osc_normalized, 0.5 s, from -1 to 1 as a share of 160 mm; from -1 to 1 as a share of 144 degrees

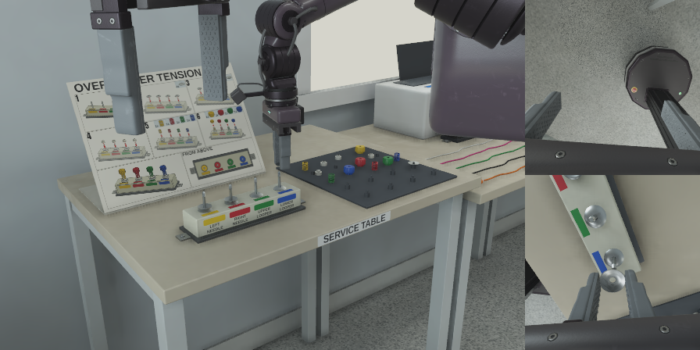R 463 -210 958, -1 0 -100, 67 -74 0, 26. L 286 393 1220, 0 0 -100, 0 -100 0, 110. Base. Camera 37 742 1308, 42 -84 -34, -90 -43 -3

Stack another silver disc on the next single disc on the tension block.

[0.199, 0.319, -0.058, 0.000, 0.000, 0.000, 1.00, 0.001, 0.006, -0.002, 0.000, 0.000, 0.000, -1.00, 0.000, 0.000, 0.000]
